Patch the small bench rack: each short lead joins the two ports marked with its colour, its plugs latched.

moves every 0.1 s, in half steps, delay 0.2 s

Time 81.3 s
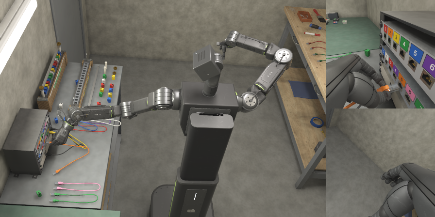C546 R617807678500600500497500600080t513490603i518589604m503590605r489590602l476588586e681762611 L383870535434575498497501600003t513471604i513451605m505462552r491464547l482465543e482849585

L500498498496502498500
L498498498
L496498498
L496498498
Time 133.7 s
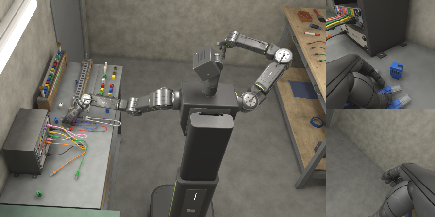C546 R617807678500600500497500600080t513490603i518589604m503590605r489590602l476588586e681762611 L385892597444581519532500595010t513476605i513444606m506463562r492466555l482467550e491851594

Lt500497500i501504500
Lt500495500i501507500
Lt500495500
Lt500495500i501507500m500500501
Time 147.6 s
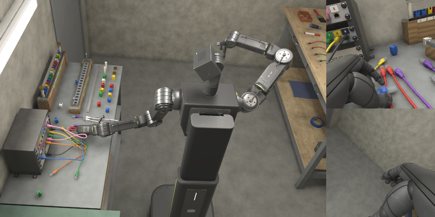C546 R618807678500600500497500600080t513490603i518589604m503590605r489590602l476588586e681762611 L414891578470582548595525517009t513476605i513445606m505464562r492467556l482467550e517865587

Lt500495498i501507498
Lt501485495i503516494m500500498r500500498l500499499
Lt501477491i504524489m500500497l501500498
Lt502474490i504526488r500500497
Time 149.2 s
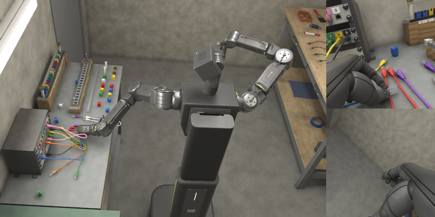C546 R618808678500600500497500600080t513490603i518589604m503590605r489590602l476588586e681762611 L414890578469582548595526517000t512469604i514456605m505463554r492467549l482467544e491834611

Le390370430
L502498502t500493497i501508497m500500503r500500502l500500502e416398432
L502484502502502496500r500500502e452422458
L500464500506502494500m500500502l500500501e479442483
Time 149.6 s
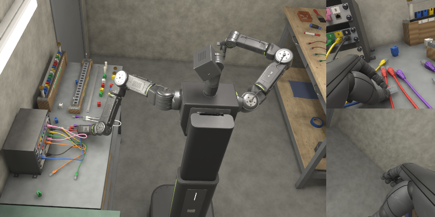C546 R618808678500600500497500600080t513490603i518589604m503590605r489590602l476588586e681762611 L414890578469582548595526518000t513468604i515454606m505463556r492465549l482466545e472812606

L500442498509500489500t500494498e494446498
Re500498500 L500418496517498483500e500432504
L500396492523496477500t501494498i501506497e502418502
L495386486527492477500t500499501i500501501m500500504r500501504l501501504e506414504
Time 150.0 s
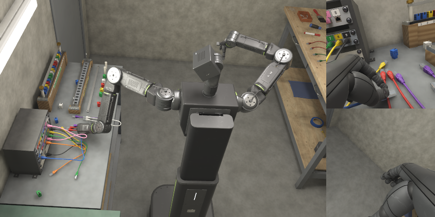C546 R617807678500600500497500600080t513490603i518589604m503590605r489590602l476588586e681762611 L414888578471582549596523517000t513466603i514457604m505463558r492465551l482466546e466801601

L495412486521492483500e506438502
Lt500498501
Lt501497499i501505498
Lt502489496i502511496m500500498r500500498l500500498
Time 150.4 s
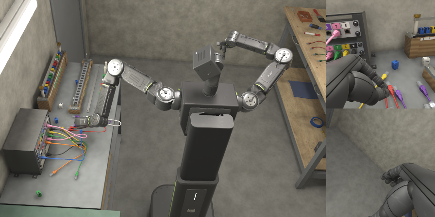C546 R617807678500600500497500600080t513490603i518589604m503590605r489590602l476588586e681762611 L413870577480578559597508522000t512467604i514456606m505464561r492466554l482467549e467788602

Lt501494498i501504498m500500497
Lt500495499i499501500
Lm500500499
Lt501496499i499500500m500500501
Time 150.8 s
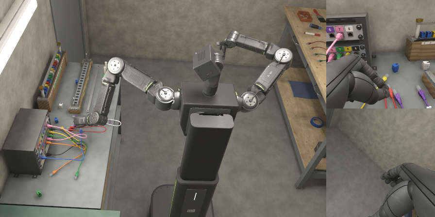C546 R617807678500600500497500600080t513490603i518589604m503590605r489590602l476588586e681762611 L413868577480577561597506524000t512467605i516460605m505463560r492466554l482467549e467787601

Lt501495499i500501500r500500501l500500501
Lt501494498i501503499r500499500l500499500
Lt501493498i501505498m500500499r500499499l500499499
L504502494498500502500t501496499i501503499m500500499
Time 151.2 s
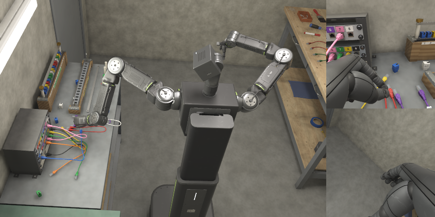C546 R617807678500600500497500600080t513490603i518589604m503590605r489590602l476588586e681762611 L413868577480577561597506524000t512467605i514458605m505463560r492466553l482467548e467787601

L507506488492502504500t501503499i500497500m500500501r500500501l501500500
L513514477484502509500t501510500i499489501m500500502l500500501
L516524469479504511500t500512500i498487500m500500503r500501502
L518538467477504513500t500509500r500500502l500500501
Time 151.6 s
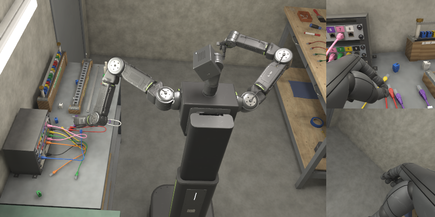C546 R617807678500600500497500600080t513490603i518589604m503590605r489590602l476588586e681762611 L413868577480577560597507524000t512466605i514457605m505463559r492466552l482466548e467787601

L516554467477504513500l500500501
L515562473482504509500r500500501
L509560481e485542477
L505546490e487524481
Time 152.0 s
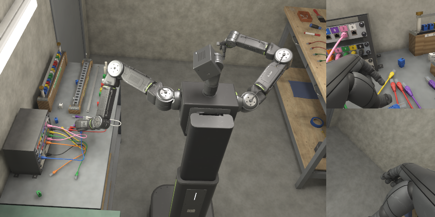C546 R617807678500600500497500600080t513490603i518589604m503590605r489590602l476588586e681762611 L415874572476583551597516520010t512477604i513444606m505463562r492466555l482467549e467793602

L502528496498500502500l501501501
L502512498i500501500
hold
hold
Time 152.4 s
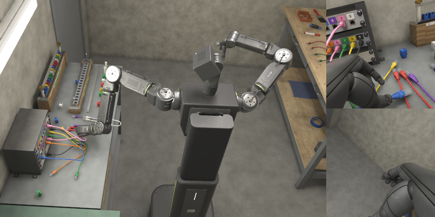C546 R617807678500600500497500600080t513490603i518589604m503590605r489590602l476588586e681762611 L416882570474584547596519518011t512477604i513444606m505463563r492466556l482467550e465798598

hold
Le504506506
Le526534533
Le551572555
Le576608568
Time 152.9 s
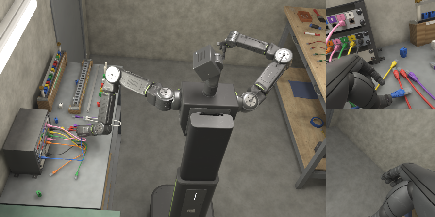C546 R617807678500600500497500600080t513490603i518589604m503590605r489590602l476588586e681762611 L416883570474584547596520518011t512477604i513445606m505463563r492466556l483467550e465799598

Le589628561
Le601640547
Le606644526
L502500498e608646504
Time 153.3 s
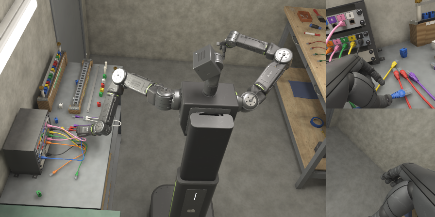C546 R617808678500600500497500600080t513490603i518589604m503590605r489590602l476588586e681762611 L416883570474584547596520518011t512477604i513445606m505463563r492466556l483467550e474812607

Le609644482
Le608640460
Le607634438
Le602626419
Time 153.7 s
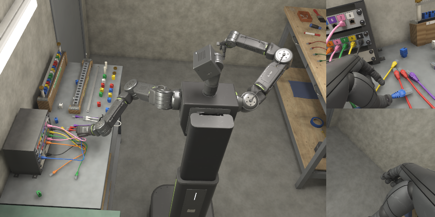C546 R617807678500600500497500600080t513490603i518589604m503590605r489590602l476588586e681762611 L416883569474585547596520518011t512477604i513445606m505463563r492466556l483467550e490835609

Le595614401
Le581594398
hold
hold
